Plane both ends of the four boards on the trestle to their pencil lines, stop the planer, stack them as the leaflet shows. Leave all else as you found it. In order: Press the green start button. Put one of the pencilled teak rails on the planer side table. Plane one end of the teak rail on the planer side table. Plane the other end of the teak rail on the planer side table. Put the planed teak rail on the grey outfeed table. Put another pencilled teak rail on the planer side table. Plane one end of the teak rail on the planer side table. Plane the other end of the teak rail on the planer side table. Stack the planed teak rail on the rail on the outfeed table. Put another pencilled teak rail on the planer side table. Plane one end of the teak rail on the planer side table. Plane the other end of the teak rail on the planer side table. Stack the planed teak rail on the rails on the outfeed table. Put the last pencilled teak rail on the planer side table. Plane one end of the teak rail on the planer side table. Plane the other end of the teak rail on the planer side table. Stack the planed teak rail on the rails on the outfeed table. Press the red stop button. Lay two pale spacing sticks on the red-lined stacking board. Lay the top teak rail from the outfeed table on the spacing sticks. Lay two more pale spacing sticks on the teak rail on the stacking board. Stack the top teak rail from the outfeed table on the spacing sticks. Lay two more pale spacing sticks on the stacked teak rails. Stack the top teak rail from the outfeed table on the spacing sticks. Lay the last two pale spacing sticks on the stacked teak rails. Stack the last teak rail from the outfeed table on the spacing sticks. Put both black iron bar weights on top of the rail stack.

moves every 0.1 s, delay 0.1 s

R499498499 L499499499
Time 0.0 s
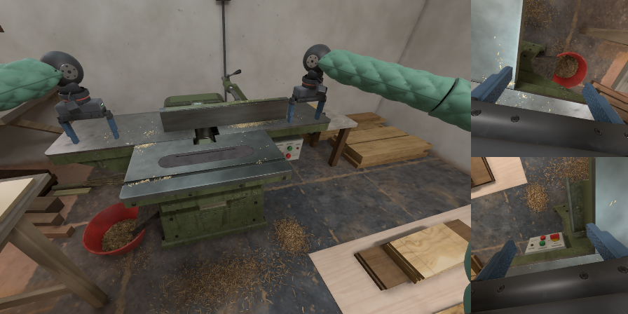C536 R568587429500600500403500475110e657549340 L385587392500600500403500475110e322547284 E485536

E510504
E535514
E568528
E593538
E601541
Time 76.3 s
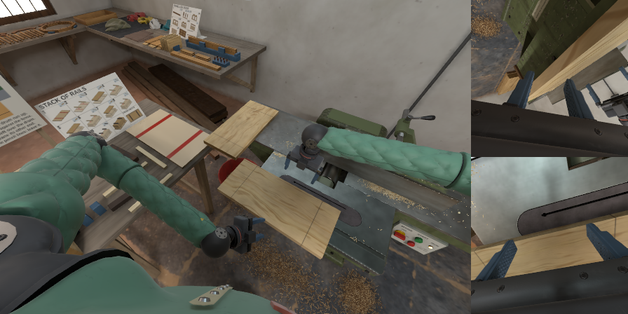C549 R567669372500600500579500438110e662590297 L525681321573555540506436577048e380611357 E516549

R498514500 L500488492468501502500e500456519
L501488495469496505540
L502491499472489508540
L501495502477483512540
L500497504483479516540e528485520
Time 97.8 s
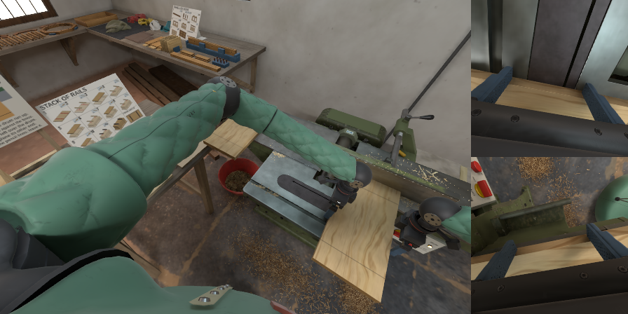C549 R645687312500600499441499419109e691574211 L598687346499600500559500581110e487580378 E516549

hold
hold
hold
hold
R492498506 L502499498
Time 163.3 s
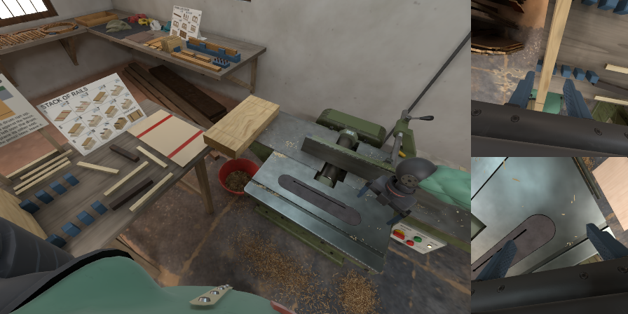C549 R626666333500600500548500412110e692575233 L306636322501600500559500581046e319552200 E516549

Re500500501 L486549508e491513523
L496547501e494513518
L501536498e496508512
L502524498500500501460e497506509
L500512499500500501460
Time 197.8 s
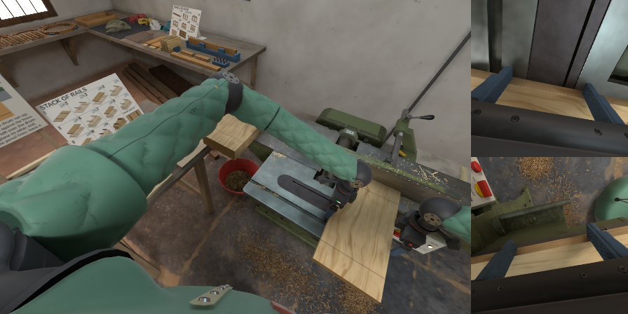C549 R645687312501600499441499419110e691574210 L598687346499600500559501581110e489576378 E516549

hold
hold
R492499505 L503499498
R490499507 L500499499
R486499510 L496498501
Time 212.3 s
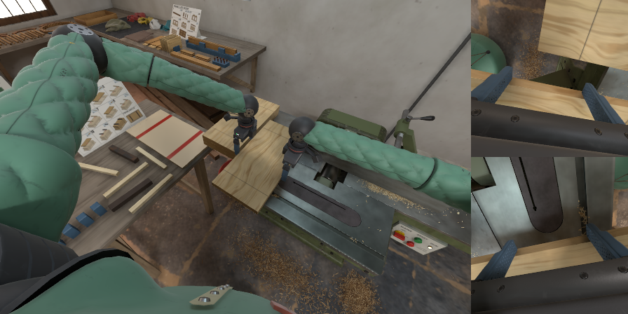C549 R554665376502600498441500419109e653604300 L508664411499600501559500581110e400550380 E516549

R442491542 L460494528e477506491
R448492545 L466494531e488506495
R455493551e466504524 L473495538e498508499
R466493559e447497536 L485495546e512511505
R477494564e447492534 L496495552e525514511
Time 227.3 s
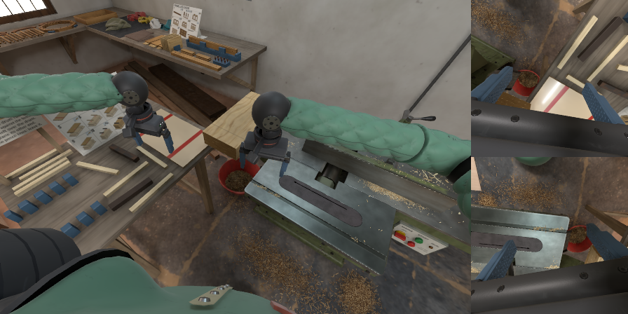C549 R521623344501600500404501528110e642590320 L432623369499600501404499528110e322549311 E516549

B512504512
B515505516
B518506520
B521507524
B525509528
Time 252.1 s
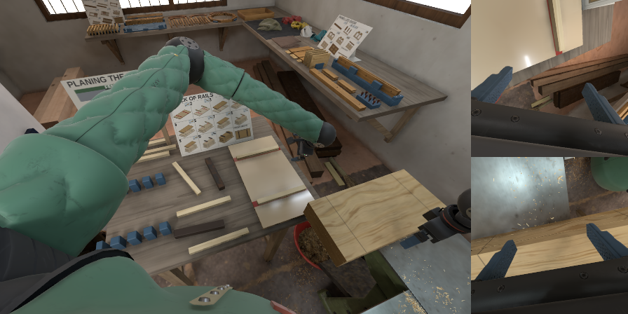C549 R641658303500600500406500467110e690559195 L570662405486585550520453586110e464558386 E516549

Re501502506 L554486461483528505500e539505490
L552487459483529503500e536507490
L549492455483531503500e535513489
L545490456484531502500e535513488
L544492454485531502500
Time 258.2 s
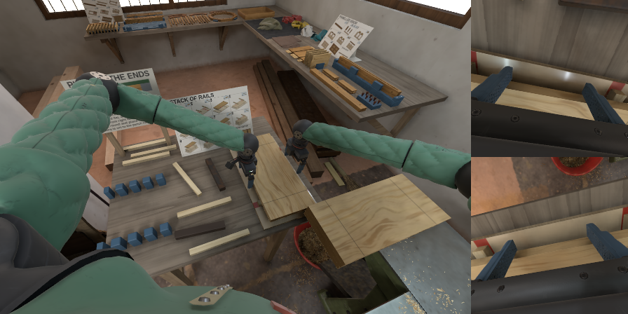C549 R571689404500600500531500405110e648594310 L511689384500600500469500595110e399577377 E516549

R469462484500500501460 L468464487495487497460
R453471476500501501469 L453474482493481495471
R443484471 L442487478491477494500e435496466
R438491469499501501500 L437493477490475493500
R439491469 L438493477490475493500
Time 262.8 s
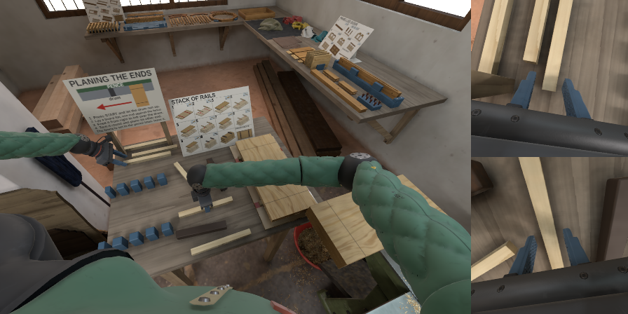C549 R469699350500600499533499405042e592616333 L361698414548584526530512405042e321563305 E516549

R501502498501500500460 L503501499500500500460
R501500498500500501460 L501498499500500500460
R501499499500500501461 L500498499500500500464
hold
hold
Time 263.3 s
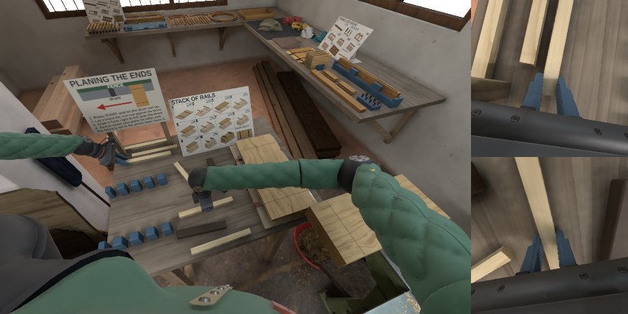C549 R470701351500600500533500406021e592618333 L361699415548584525530512405021e322565309 E516549

R500498499 L501497499
R500491499 L497491497
R500480499e497490507 L492483494
R501466499e499482510 L486470490
R501456498 L482461488
R501462498 L484466488
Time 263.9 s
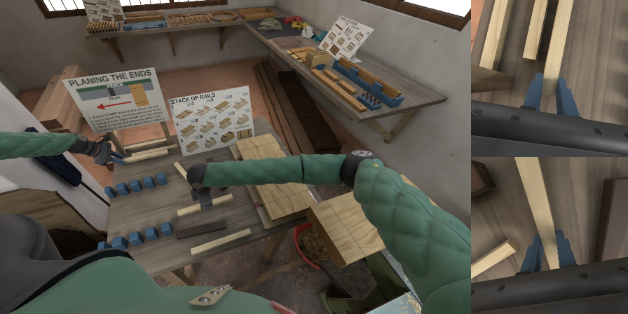C549 R470693350500600500533500405021e593613335 L358693412547584526530512405021e319562302 E516549

R501475499 L489477492500500500500
R501488500 L496488497
hold
hold
hold
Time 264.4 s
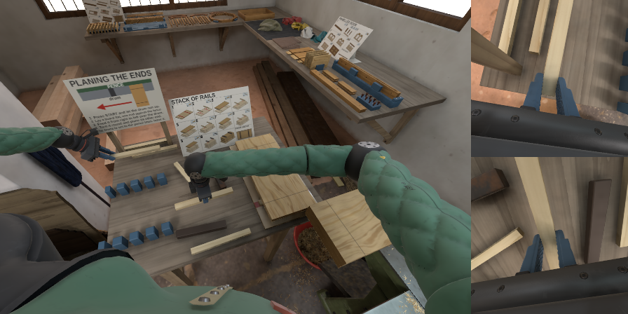C549 R470681351500600500533500405021e594608338 L352683410547584526530512405021e316558295 E516549

hold
hold
R501497498
R501497498 L501497498
R501498498 L501497498
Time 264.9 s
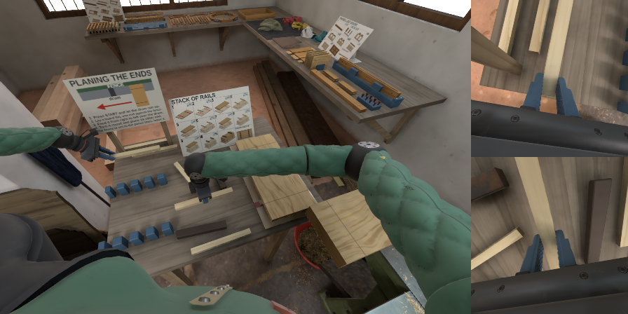C549 R470681351500600500533500405021e594608338 L352683409547584526530512405021e316558295 E516549

hold
hold
hold
R506498499 L507494488
R511498500 L516491475
R514497501 L529488462501502500500
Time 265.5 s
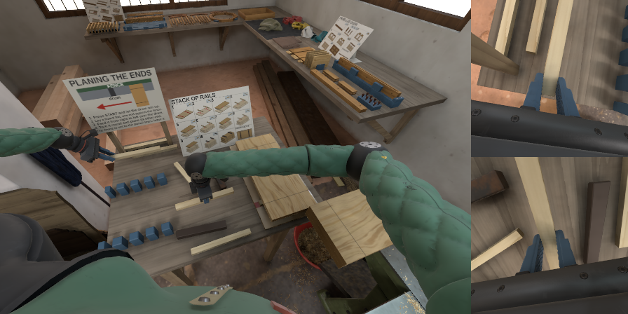C549 R472681350500600500533500406021e596608337 L354682406547584526530512405021e316557292 E516549

R516497501 L541486457501505500500
R522497502 L553490470501512500500
R528497504 L564496486501519500500
R531497505 L569500501501523501500
R530497505 L568502506502524501500
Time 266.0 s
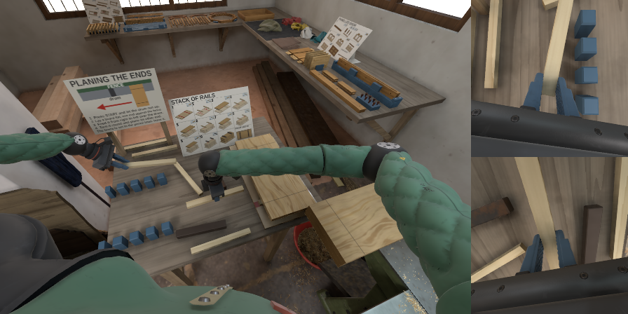C549 R483680353500600500533500406021e605606336 L380678393551584517509515401021e313555288 E516549

R530497504 L567502507502525500500
R531496502 L567501506502526501500e521516554
R531496501500501499500 L566500506503525501500e526513557
R532495502 L571499507503527501500e531514561
R532496503 L571501507502526501500e536518562
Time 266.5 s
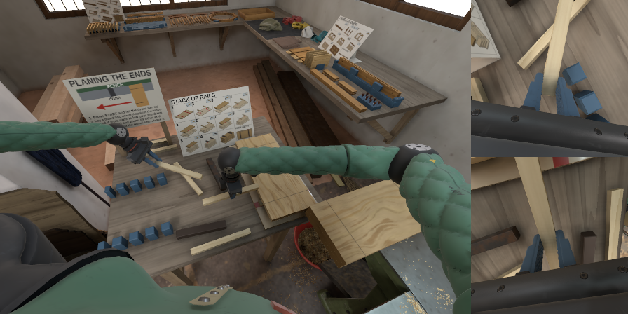C549 R499679355500600500532500405021e619602330 L416680396553585496463519409021e322562310 E516549

R532497504 L565502507502525501500e538516558
R531497504 L565501508503525501500
R530496503e521491490 L563500508503525501500
R530496502e521491490 L564500508502526502500
R531496503e521492489 L563498510502526502500
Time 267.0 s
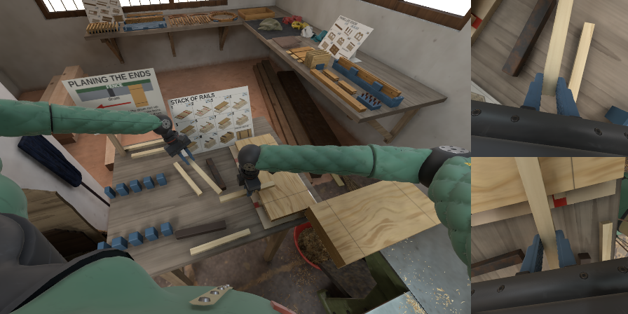C549 R515678357500600500532500405021e632598323 L451682400543587476424520438021e341569339 E516549

R532496503e521494487 L565497511501528502500
R531495503e520493487 L562497511501528503500
R530496503e519493487 L562497512501529503500
R531496504e519493487 L562496514501531504500
R531497503e519493486 L560494516501531504500
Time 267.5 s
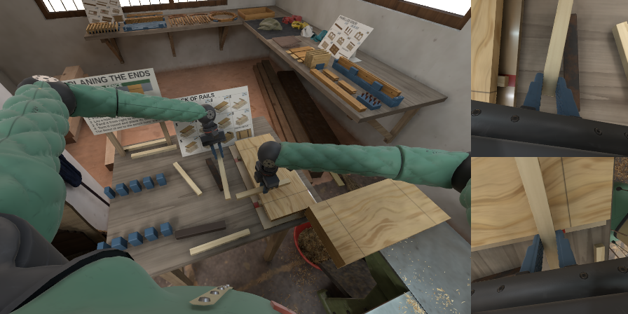C549 R530677359500600500532500405021e644593315 L481682406524589461403517481021e373574366 E516549

R531497503500501500500e518493486 L560493517501532504500
R529498503 L559492518501533505500
R527501503 L558492519501533506500e599504524
R527502503 L559491521500533506500e604502517
R526504502 L557491522500533506500e603503508
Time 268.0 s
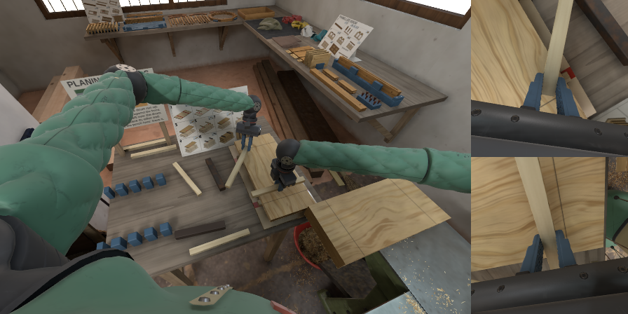C549 R546677361500600500531500405021e654589306 L516678417486589457412509546021e418574383 E516549

R516508501 L556491522501534506500e604505501
R506513500 L554491522501533506500e599507492
R499516499 L554492523501532505500e599513485
R498516499 L552496523501531505500e594523476
R499511499 L535511516501522504500e575532474
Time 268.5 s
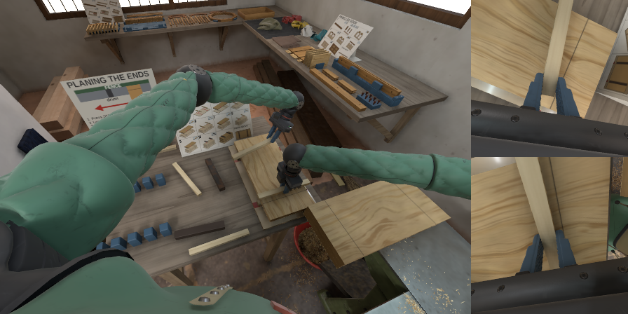C549 R552684362500600500531500405021e656590302 L546675430456586475454502589021e467575382 E516549

R499505499 L516529506501511502500
R498501499 L500528502
R497501500500500500521 L496515500501501500521
L495504501
hold
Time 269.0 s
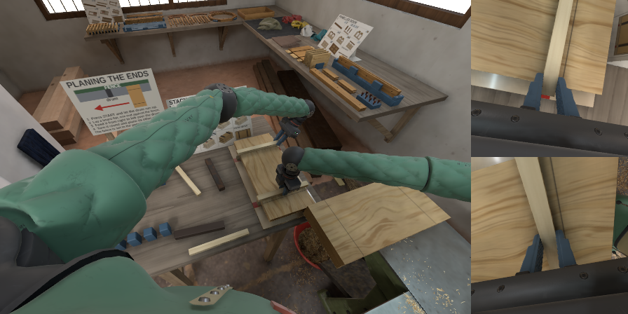C549 R551687362500600500531500405027e655592302 L553685433450585483469500595021e485585375 E516549

hold
R500498499 L499499498
R500488499 L499489498
R500475499500500500540 L499475498500501500540
R512463494500508499540 L509465488499507497540
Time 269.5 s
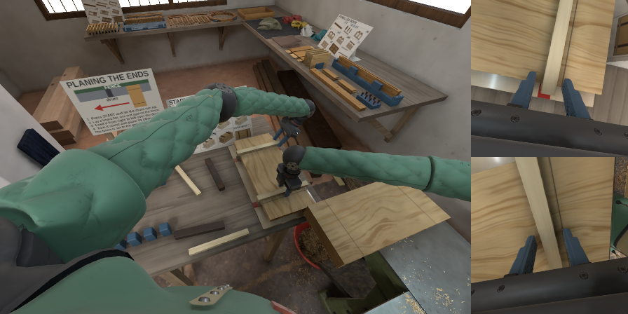C549 R552683362500600500531500405052e655592302 L553682433449585483469500595052e485584375 E516549

R529458486499518499540 L522465473497516494540e499479503
R545462480499527499528 L534472460496523491528e505482502
R554470477498532500500 L542482454495527490500e511491498
R559476475498534499500e535485449 L546488450494530489500e515497496
R558479474498534499500e532484447 L546490451494530489500e517500495
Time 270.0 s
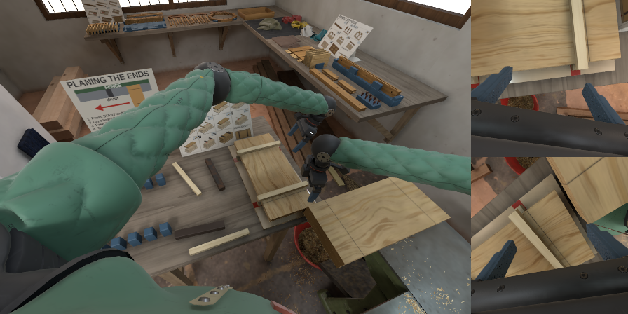C549 R573665353500600498488498401110e671582286 L570669415458591496508508599110e480571380 E516549

R554482471498531499500e528487445 L544489453494529489500e517501494
R554485467499530499500e526489439 L544489451494529489500e519502493
R554488462500528499500e524487434 L546488449494530488500e521503492
R553493458500525499500e521486432 L546488448494530488500e522505491
R551496456500523499500e515486432 L545488448495530489500e524507491
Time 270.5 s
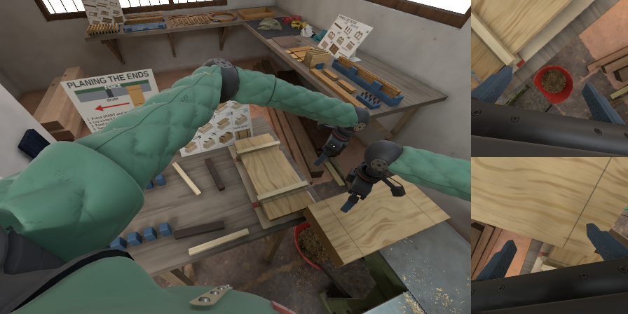C549 R603658335500600497436497423110e686574252 L595664389478597504561511578110e486568379 E516549

R550499454501522499500e511486430 L546488448495530489500e526509489
R548500454501520500500e507485431 L545491450494529489500e526512487
R548501454501520500500 L543495452494527489500e527516486
R546503455501520499500 L528504467496519492500e521516488
R542506458501518499500 L509513487
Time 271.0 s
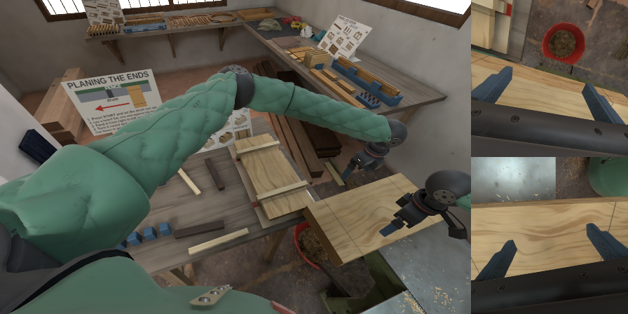C549 R630658311499600499411499454110e691564212 L619660363499600500594501535110e496571375 E516549

R528510472500512499500 L499512498
R511516488
R501512499 L498500502500500500500
R499505501 L499499501
hold
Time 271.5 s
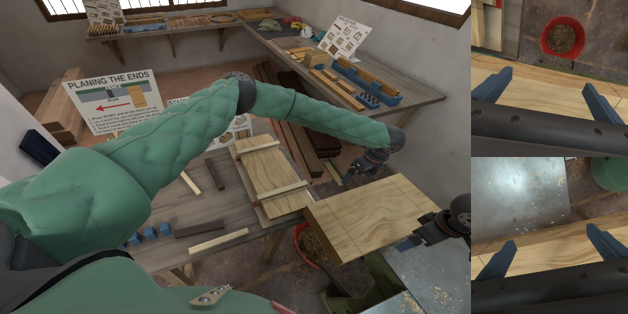C549 R641665302500600500405500468110e690561196 L620665363500600500595500532110e498575374 E516549

R498498498
hold
hold
R498498500
R497498501 L497499501
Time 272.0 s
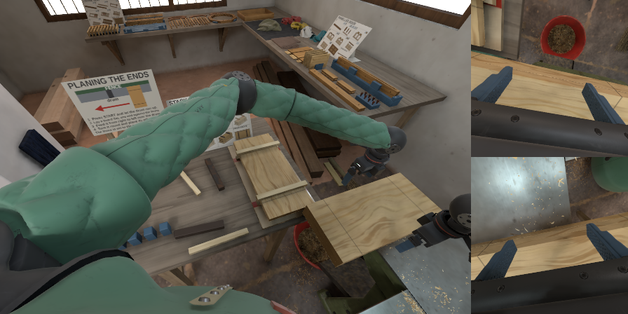C549 R640665302500600500405500468110e690561197 L620664362500600500595500532110e498574374 E516549

R497499502 L496500502
hold
R498498500
hold
hold
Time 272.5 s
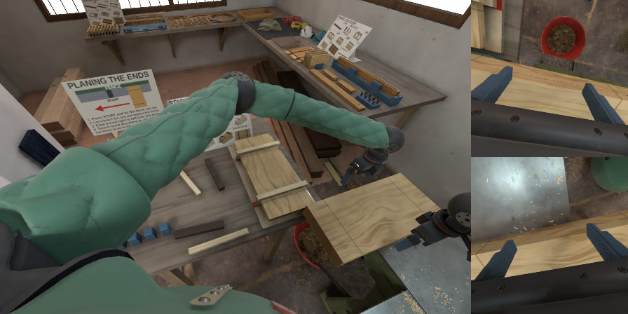C549 R640665302500600500405500468110e690561197 L619665363500600500595500532110e497575374 E516549

R500507498 L500507498
R501517498 L502516498
R500524501 L502524496
R498525504 L501524494
R496516508 L502516491
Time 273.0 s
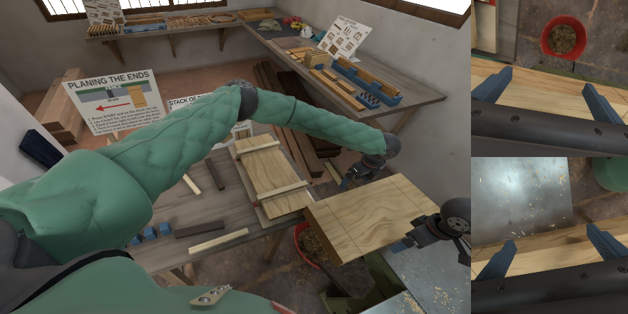C549 R640673303500600499405500468110e690563200 L620673362500600500595501532110e499579372 E516549

R495503511 L503503489
R495498508 L502497489e511501494
R495496507501500500500 L501495489
R494488509 L499487489
R492479512502497501500 L494479491499497499500
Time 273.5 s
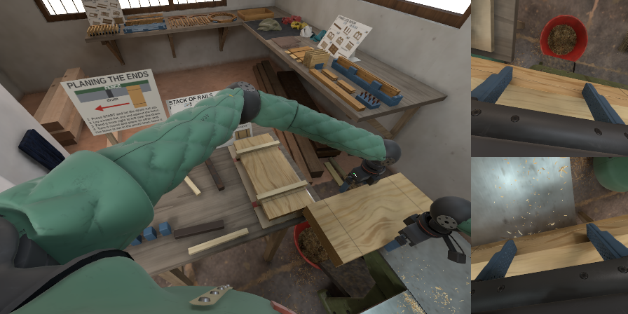C549 R639675305500600498405500468110e690565204 L620675360499600501595500532110e500580371 E516549

R486479524502490501500 L476480497498490499500
R478486535502484501500e502508539 L458488503498484498500e467498515
R472491543502480501500 L449493507498480498500e458499517
R470493546503479501500 L448494507498479498500e456501515
R469494546503479501500 L450495505498479498500e458504512
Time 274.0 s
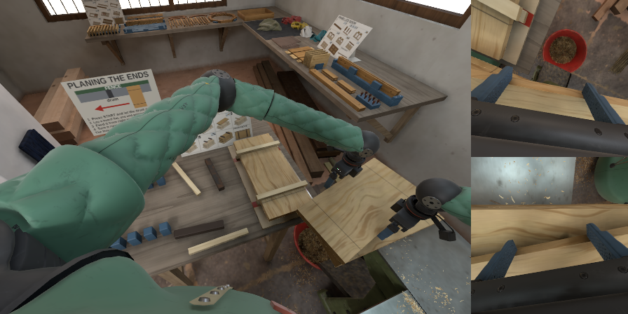C549 R632671317501600498417499445110e691567216 L601670366499600502583500555110e483576379 E516549

R468493547503478502500 L450494504498478498500e454501511
R465493547502478502500 L452494503498478498500
R462493549502478502500 L452493503498478498500
R458493551502478502500e485512565 L452494505498478498500
R456494551502479502500e483509564 L454495505498479498500
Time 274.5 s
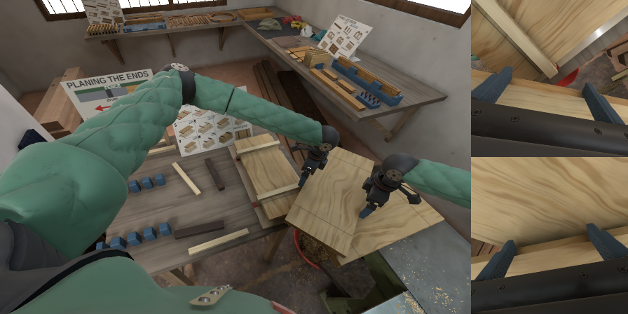C549 R619670341501600498446499416110e688574241 L571670372499600502554499584110e454574385 E516549

R455495551502479502500e479510564 L457495505499479498500
R454495550502479502500e476510563 L460495505499479498500
R453495547502481502500e474510560 L463495505499481498500
R452495545502482503500e472510557 L465495506499482497500e465503496
R451495545502482503500e468510557 L467494507499482497500e465502495
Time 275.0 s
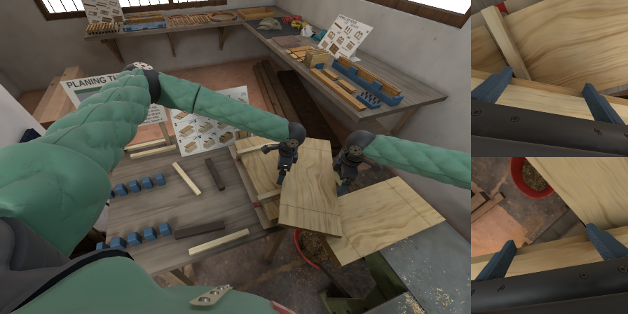C549 R604671363502600498477499403110e679577271 L547671376498600501523499597110e429574385 E516549

R449496544502482502500e465509556 L468495508499482497500e466501495
R449497542502483502500e464509553 L470496508499483497500
R448497541501483503500e462508551 L471496509499483497500
R447496541501483503500 L472495510499483497500
R448498538501484503500 L474497511500484497500
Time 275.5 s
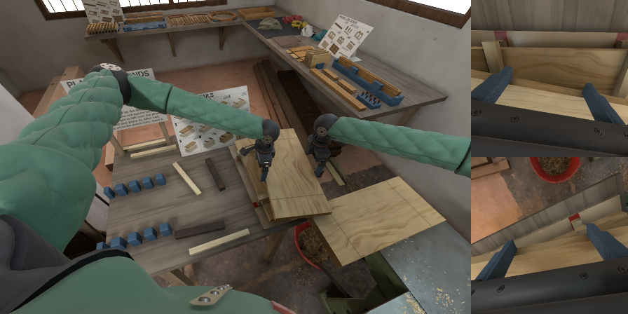C549 R582672389502600498514498401110e664580297 L525672381498600500486499599110e409573381 E516549

R454506530501487503500 L480505509500487497500
R463515520501490503500 L488513507500490497500
R476517509 L499515505
R485515500501498503500 L506512503
R490508496 L510505501
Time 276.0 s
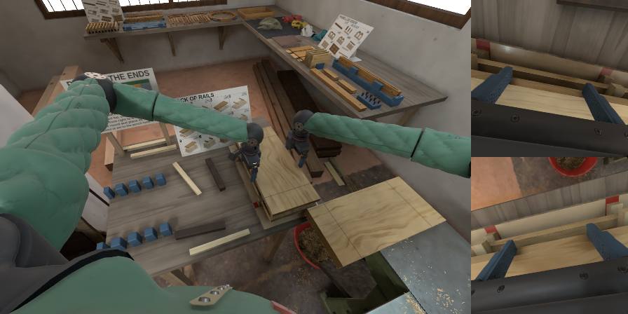C549 R569680402503600499531498405110e650585312 L514680384498600500469499595110e398577376 E516549

R490502495 L510499501
L509498501
hold
hold
R498497499e496501503 L499497498e499500500
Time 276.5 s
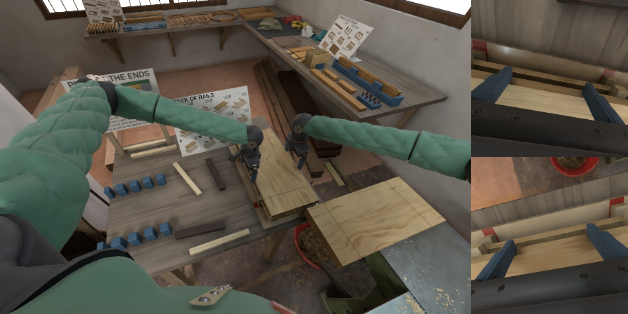C549 R569682403502600500531499405110e648587313 L514682385498600501469499595110e398579377 E516549

R507495502 L490495495
R510485503 L489485495
R503475499501499501460 L492473497500500499460
R487466495503494499460 L481466504502500500460
R472466490505488498460 L464469510504501501460e470480490
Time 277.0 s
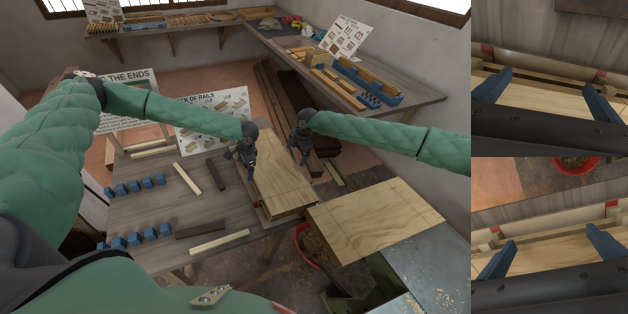C549 R571675403500600501533501406098e651584311 L510674384500600501469499595110e392575375 E516549

R455477485507481498475 L447482515506502502500e459484483
R445493482509476497500 L437497517508502502500e454490477
R441502481509475496500 L435505518508502502500e455495474
R441502481509474496500 L435504520508502502460e457495472
R441502482510474497500 L436505518508502502460e458495470
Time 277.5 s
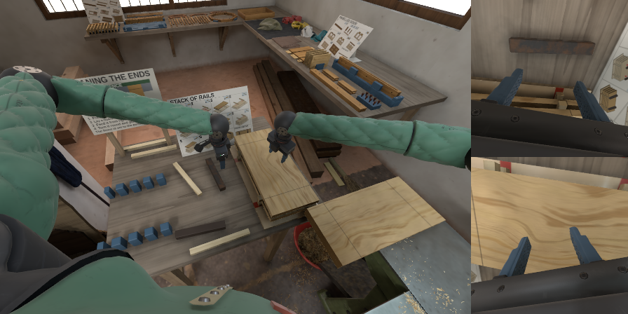C549 R544668396503599516567510427062e646580318 L480669394498599514473486595071e369567364 E516549

R441501481510473497500 L436504517509501502460e461495469
R440501482510473497500 L435503517510501503460e462496467
R439501483509473497500 L434502516510500504466e464497466
R439501485509473498500 L436502515510499503500e469498467
R438501486509472498500 L434503515511499504500e469498465
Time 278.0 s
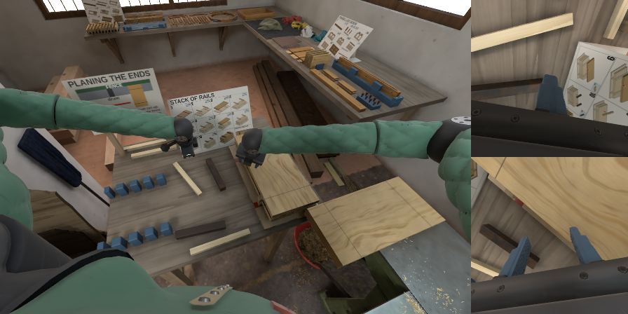C549 R515670388497595532593514466062e631581330 L448672403495596528475471592000e345564345 E516549

R438502487509471497500 L433502514512498504500e472498465
R437502488509471497500 L434501514512497505500
R438501488508471498500 L435501513512497505500
R437501488508470498500 L437500512512498505500
R437502489508471497500 L449499509510498504500
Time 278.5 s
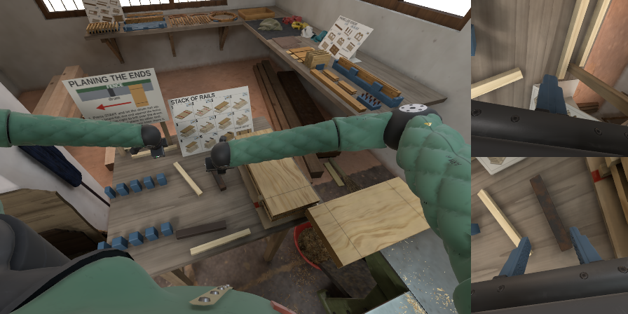C549 R477672381480589542596509528062e609580341 L409674413485586549475449582000e329563324 E516549

R441501489508473497500 L466499506507498502500
R453500491506478498500 L483499503
R469500493504484499500 L496498500501500501500
R486499496502492500500
R497498498501498501500
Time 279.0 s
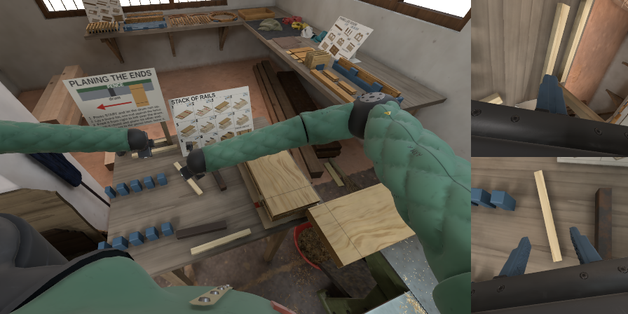C549 R453673377467585540577500564062e588577348 L396675415482581556475441577000e325562315 E516549

hold
hold
hold
hold
L501498499
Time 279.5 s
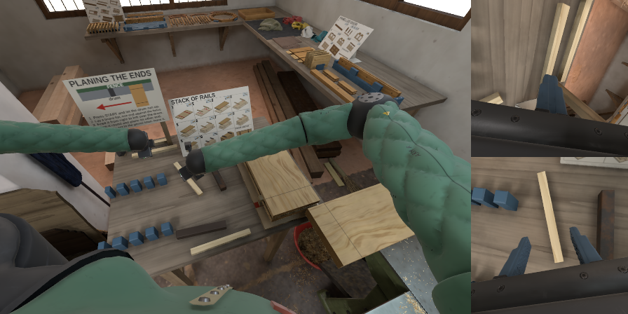C549 R452673377466585541577500564062e587577349 L396675415482581556475441577000e324562315 E516549

R502499498 L503498498
R503499498
hold
hold
hold
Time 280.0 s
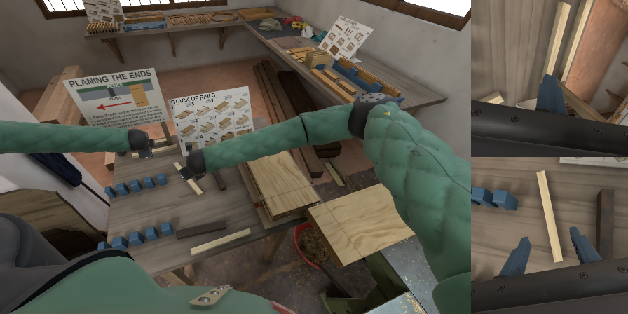C549 R453673377466585541577500564062e587577348 L397675415482581556475441577000e325562315 E516549

R496509503500500500480 L498508506
R492521509 L495519516e513505523
R486537517 L492533527
R482546523 L489539535
R482545521 L488534535
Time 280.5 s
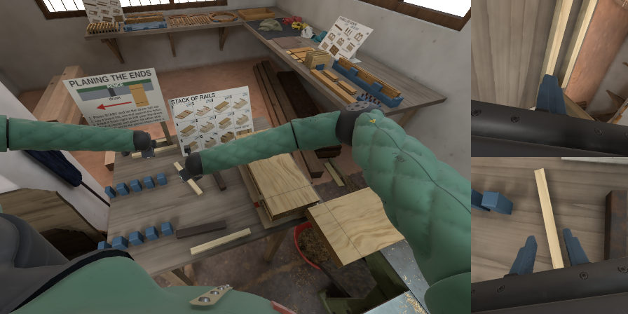C549 R448685383466585540577500564042e582583349 L394685424482581556475441577000e329564322 E516549

R485535516 L489520533
R492520508 L490510528
R497509503501500500460 L493506523
R500501500501500500460 L496507512e514506517
R500500499500500500460 L500510502e512507514
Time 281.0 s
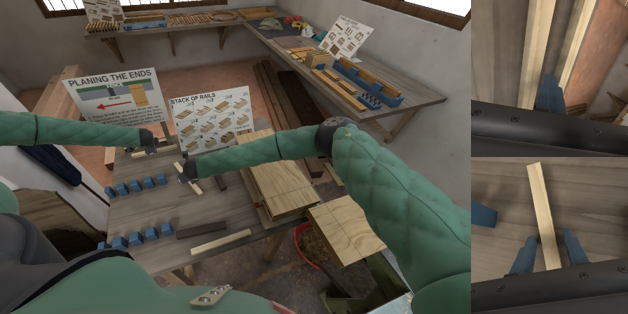C549 R443699389466585541577500564036e572593346 L389696440482581556475441577000e337569332 E516549

R500499499500500500475 L503507489e505506505
L506503479e500504499
L508499475e498502497
L508500475e499503498
L508500475e499503498
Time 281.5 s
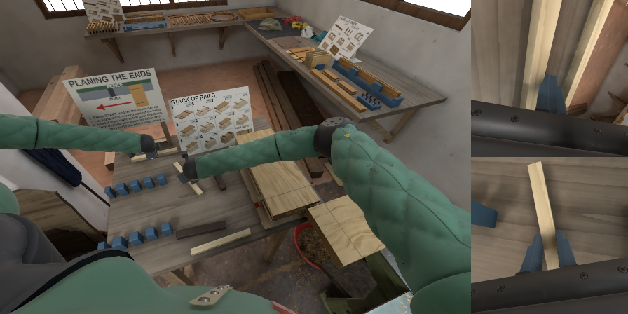C549 R442699390466585541577500564021e571593347 L391699433482581556475441577000e336570332 E516549

R502498498 L509500474e498502497
R504492495 L509500474e499503498
R507483492 L507500475e499503498
R511471486 L506500480e501502501
R515464483 L505498486
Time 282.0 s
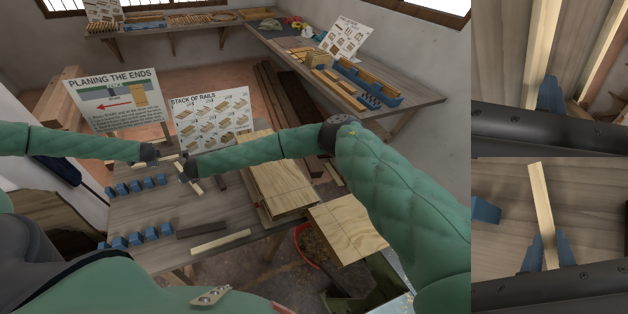C549 R444695387466585541577500564021e574591347 L395698420482581556475441577000e333570327 E516549

R514468485 L503492494
R509478489 L500484501
R504488493 L498479504
L498478503
L501477499
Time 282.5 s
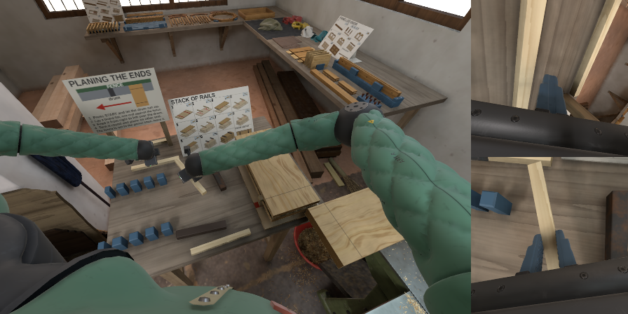C549 R449683382466585541577500564021e581583348 L395692420482581556475441577000e331568325 E516549

L503475493500500500540
L506465483496500499540
L510458475491500497540
L513466469482500494539
L514480465474500492500
